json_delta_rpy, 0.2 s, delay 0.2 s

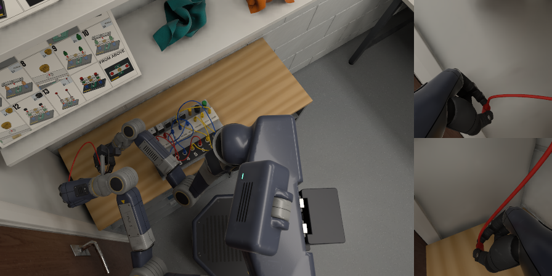R 558 -240 153, 11 62 -78, 98 -19 -1, 1, tips 15 34 124, 17 57 126, 7 44 63, -10 42 56, -22 41 51. L 606 -136 370, 49 -13 -86, -85 -31 -43, 2, tips 15 -34 124, 16 -57 125, 6 -45 63, -10 -43 56, -22 -41 51. Base. Camera 180 74 1444, -2 -32 -95, -100 4 1

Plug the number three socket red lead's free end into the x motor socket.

{"right": {"position": {"x": -33.8, "y": -14.1, "z": 28.5}, "rotation": {"roll": 0.5, "pitch": 0.2, "yaw": -7.6}, "grip": 0.00}, "left": {"position": {"x": -3.2, "y": 2.3, "z": 2.4}, "rotation": {"roll": -5.6, "pitch": 2.8, "yaw": -1.9}, "grip": 0.00}}
